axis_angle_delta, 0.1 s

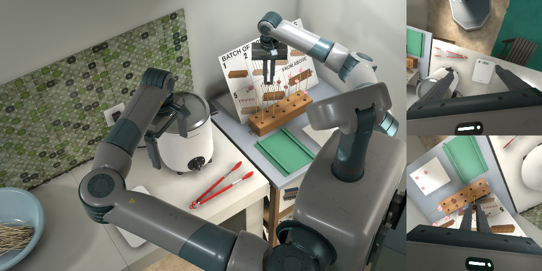R 554 -635 217, 0 1 -100, 88 47 0, 11. L 577 -37 411, 0 0 -100, 0 100 0, 128. Base. Camera -92 690 1518, 41 -54 -74, -85 -53 -8

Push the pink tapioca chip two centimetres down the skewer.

right position: -0.1 0.1 -1.1; rotation: -0.60 0.01 0.80 0.6
left position: 0.0 0.0 0.0
base: 0.0 0.0 0.0
